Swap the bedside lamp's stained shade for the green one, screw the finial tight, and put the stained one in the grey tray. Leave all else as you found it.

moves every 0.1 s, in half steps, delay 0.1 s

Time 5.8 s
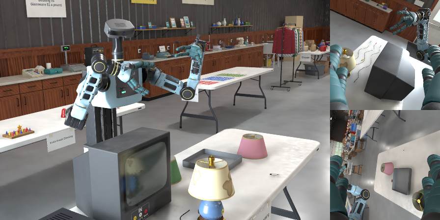C513 R483559667587538531477588458112t519434631i519566631m481566631r481434631e398601675 L531541757466519408409470528112t519566631i519434631m481434631r481566631e533600834

R585610476556540590500e555430474
R562614464549552593500e548430480 L497498503
R538612449538562593500e540424483
R512606433529572589500e535424485
R486594417519580585500e527422488
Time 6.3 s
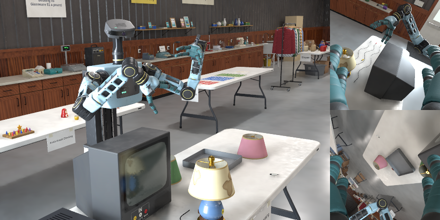C513 R500582661561572534423563506112t519434631i519566631m481566631r481434631e410587670 L531541757466519408409470528112t519566631i519434631m481434631r481566631e533600834

R463580405511586579500e521428492
R441564395505588574500e515430496
R427548394498588565500e512436499 Le501498498
R417530396495584557500e509442500 Le501498498
R412516402492580549500e505450502
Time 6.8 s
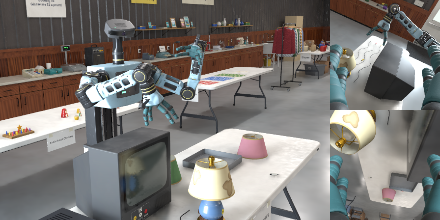C513 R493599642529594517420514558112t519434631i519566631m481566631r481434631e414573668 L531541757466519408409470528112t519566631i519434631m481434631r481566631e533600834

R411504413489572541500e504456502
R417496426487564534500e502464501
R427492442488552527500e502466501
R442492457491540520500
R460494472494526513500
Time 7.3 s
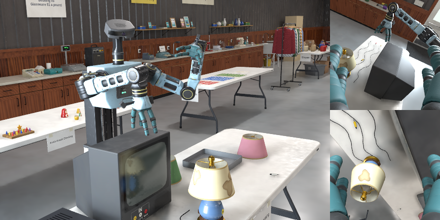C513 R476601624506600503455500589112t519434631i519566631m481566631r481434631e413564668 L531541757466519408409470528112t519566631i519434631m481434631r481566631e533600834

R478494486497514507500
hold
hold
R498498504
hold
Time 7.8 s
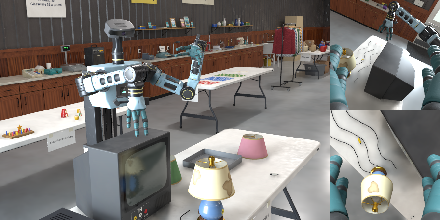C513 R471600620500600501465499594112t519434631i519566631m481566631r481434631e413562668 L531541757466519408409470528112t519566631i519434631m481434631r481566631e533600834

hold
hold
hold
R498498505
hold
hold
R498498505
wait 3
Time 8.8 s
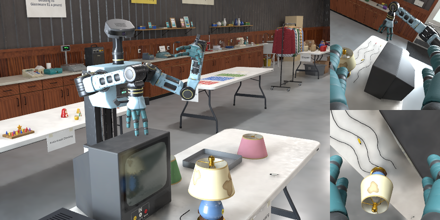C513 R471600621500600500466500594112t519434631i519566631m481566631r481434631e413563668 L531541757466519408409470528112t519566631i519434631m481434631r481566631e533600834

B500499502
B502497511
B505492526
B508487541
B510484554
B512481564
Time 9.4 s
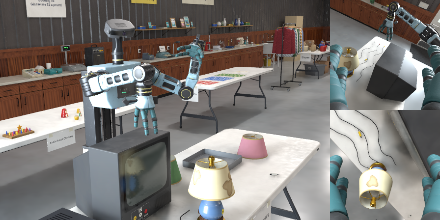C513 R482600621500600500459500591112t519434631i519566631m481566631r481434631e421563664 L533541761472519406407470521112t519566631i519434631m481434631r481566631e530600838

R497498501 B513479570
B513478573
B513479572
B513480568
B511483559
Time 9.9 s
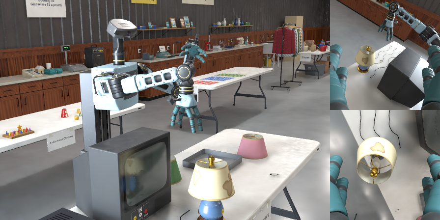C513 R524600628500600501437499578112t519434631i519566631m481566631r481434631e455563655 L538541777497519402405470497112t519566631i519434631m481434631r481566631e515600851

B509486548
B507489535
B504494521
hold
hold
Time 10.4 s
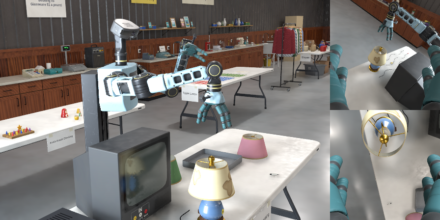C513 R550600639500600500426499567112t519434631i519566631m481566631r481434631e476562654 L540541787513519403406470482112t519566631i519434631m481434631r481566631e505600857

hold
hold
hold
R502500501t500504500i500496500m500496500r500505500 L516518498505494502500
R502498501t500512500i500488500m500488500r500512500 L531540498511488505500
